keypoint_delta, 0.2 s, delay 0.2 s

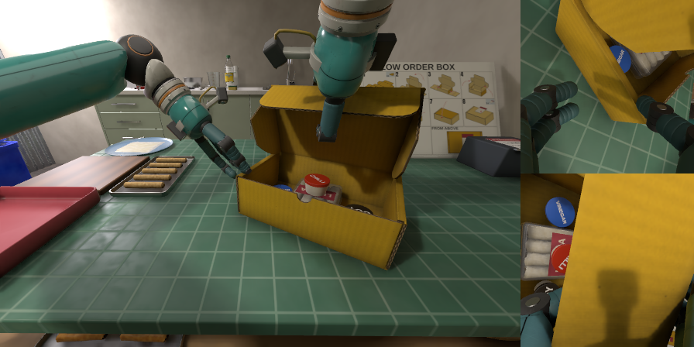R 97 71 311, 9 81 58, 14 -58 80, 27, tips 0 -5 137, 12 43 147, -12 35 147. L -41 150 338, 66 74 -13, 32 -43 -85, 56, tips 0 37 145, 12 -36 146, -12 -35 147. Base. Head 0 26. Camera 221, 0 43 90, 100 0 0

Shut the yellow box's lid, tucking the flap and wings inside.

R506487513482539438503473545t500456507i500527498m500524499 L502503500493509514502495489t500495500i500500500m500500500 B500500500 E501500
